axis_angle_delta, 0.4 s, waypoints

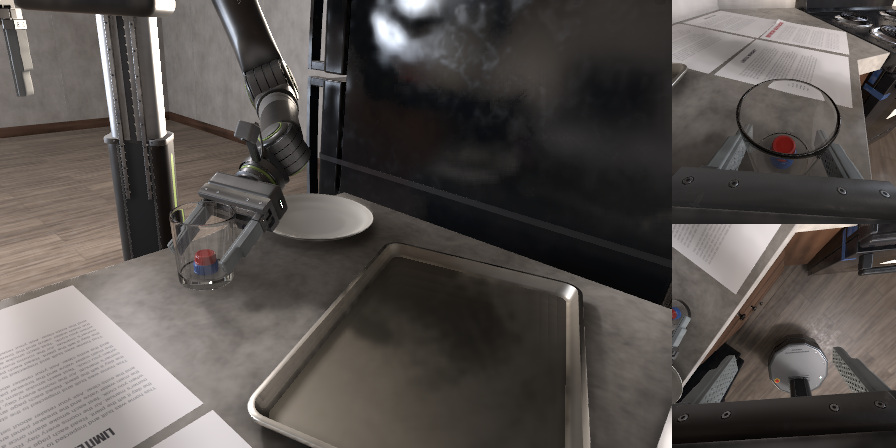R 596 69 229, 0 0 -100, 0 -100 0, 110. L 643 338 38, 77 -44 -47, -50 -87 0, 75. Camera 1184 473 319, -92 6 -40, 4 100 6

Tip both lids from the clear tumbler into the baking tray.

right position: 0.0 0.0 0.0; rotation: 0.48 -0.86 0.16 0.1
left position: 0.0 0.0 1.2; rotation: 0.37 0.93 0.04 0.4; gripper: 6.5
